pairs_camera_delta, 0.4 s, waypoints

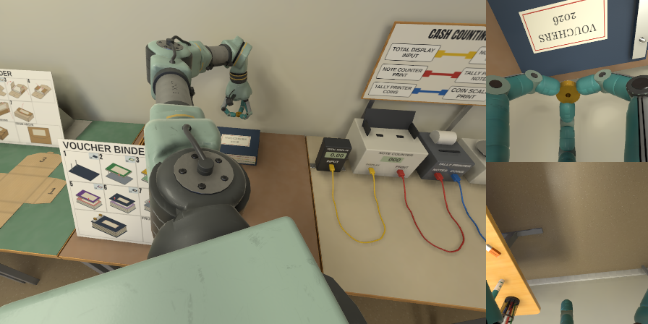R 436 800 -135, 0 68 73, 71 -52 48, 142, tips 0 -101 134, 88 51 134, -88 50 134. L -15 -181 855, 0 67 74, -98 14 -13, 20, tips 0 20 132, 15 -8 131, -15 -8 132. Base. Head 72 47. Camera 642, 0 -68 -74

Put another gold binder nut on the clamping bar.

R: position x=+1 y=+0 z=+0 rotation rx=+0.1 ry=+0.0 rz=+0.0 index index_x=-1 index_y=-1 index_z=+1 middle middle_x=-1 middle_y=+0 middle_z=+0 | L: position x=-102 y=+17 z=+21 rotation rx=-0.3 ry=-33.4 rz=-36.3 grip=-15 thumb thumb_x=+0 thumb_y=-3 thumb_z=-2 index index_x=-5 index_y=+2 index_z=-3 middle middle_x=+4 middle_y=+2 middle_z=-2 | base forward=+0 left=+0 turn_left=-0.1 | head pan=-0.2 tilt=+0.0
